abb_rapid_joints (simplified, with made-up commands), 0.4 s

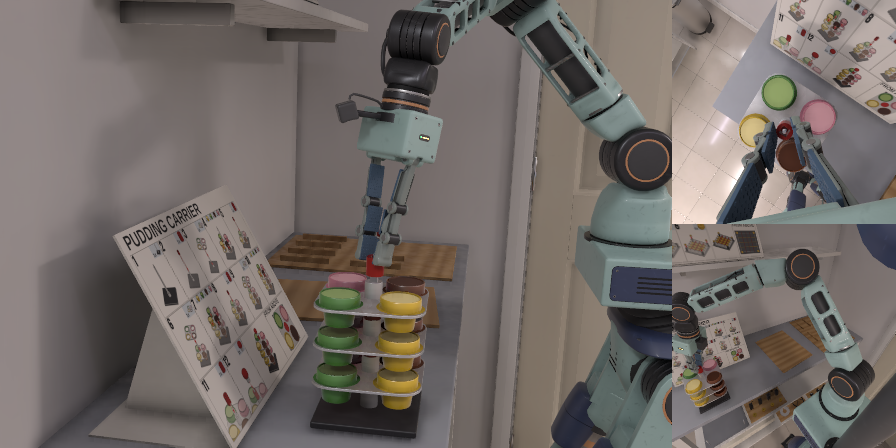R joints -5 39 58 90 -40 60 26, 446 401 236, 15 15 -98, 72 -70 1, 23. Torso joints 406. Base. Camera 368 1407 474, 13 -97 -20, -99 -14 3
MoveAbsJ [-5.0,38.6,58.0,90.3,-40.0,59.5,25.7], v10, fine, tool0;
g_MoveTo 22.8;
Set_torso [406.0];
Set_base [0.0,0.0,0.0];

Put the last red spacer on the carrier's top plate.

MoveAbsJ [-5.2,38.8,57.5,90.9,-40.4,58.7,26.2], v20, fine, tool0;
g_MoveTo 36.9;
Set_base [0.1,0.0,0.0];
